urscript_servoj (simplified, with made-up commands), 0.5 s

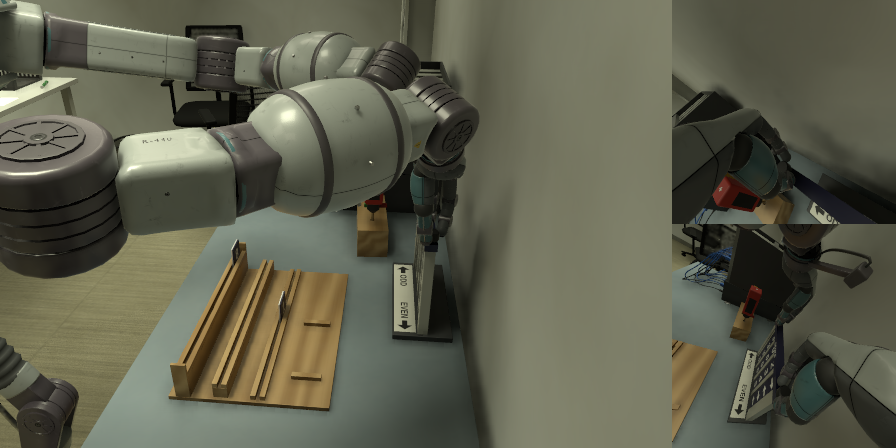R joints 103 16 -82 58 100 -59 -35, 898 64 1010, 0 0 -100, 34 94 -1, 18, tips 22 38 153, 30 76 154, 5 76 154. L joints 95 34 -70 76 36 -98 89, 907 282 1010, 0 1 -100, -57 -82 -1, 18, tips 22 -39 153, 30 -77 155, 6 -78 154. Torso joints 490. Base. Camera 808 -720 1433, -7 88 -47, 100 8 0
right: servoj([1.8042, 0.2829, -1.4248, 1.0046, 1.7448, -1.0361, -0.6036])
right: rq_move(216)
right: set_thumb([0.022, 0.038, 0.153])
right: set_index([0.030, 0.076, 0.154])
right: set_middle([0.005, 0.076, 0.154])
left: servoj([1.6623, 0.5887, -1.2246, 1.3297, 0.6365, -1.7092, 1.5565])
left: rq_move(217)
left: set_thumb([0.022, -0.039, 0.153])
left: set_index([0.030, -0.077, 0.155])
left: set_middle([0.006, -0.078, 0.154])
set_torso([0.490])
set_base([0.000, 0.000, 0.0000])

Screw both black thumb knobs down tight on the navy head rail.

right: servoj([1.8917, 0.3455, -1.6080, 1.2631, 1.2649, -0.9057, 0.4638])
right: rq_move(249)
right: set_thumb([0.022, 0.047, 0.151])
right: set_index([0.030, 0.072, 0.153])
right: set_middle([0.006, 0.073, 0.153])
left: servoj([1.6399, 0.7444, -1.2161, 1.4563, 0.7910, -1.3075, 0.9913])
left: rq_move(250)
left: set_thumb([0.022, -0.049, 0.151])
left: set_index([0.030, -0.072, 0.153])
left: set_middle([0.006, -0.075, 0.153])
set_torso([0.489])
set_base([0.000, 0.000, -0.0002])
